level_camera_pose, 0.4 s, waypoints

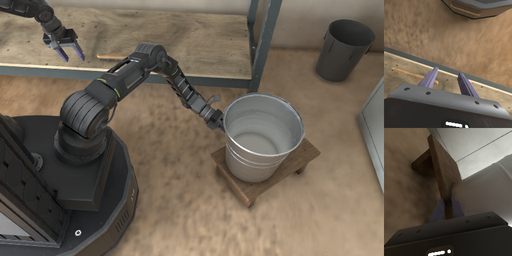R 216 1067 766, 80 36 -48, 20 -91 -36, 22. L -476 823 985, 9 97 24, -100 9 0, 59. Camera 1219, 1 80 60, 100 -2 0
R554767442580536452520409464022 L381706496509597524400509500059

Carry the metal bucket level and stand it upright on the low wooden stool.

R558766434579533449517407467019
